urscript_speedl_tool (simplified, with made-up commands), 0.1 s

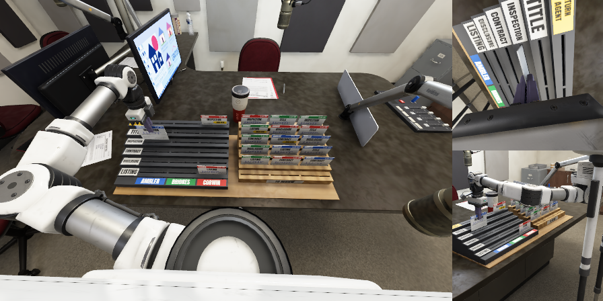R -322 455 465, 1 100 0, 3 0 100, 1. Base. Head 2 52. Camera 633, 0 79 61, 100 0 0

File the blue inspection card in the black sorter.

speedl(in_tool([0.002, -0.011, 0.032, 0.00, 0.00, 0.00]), a=5)
rq_move(255)
set_base([0.000, 0.000, 0.00])
set_head([0.00, 0.00])
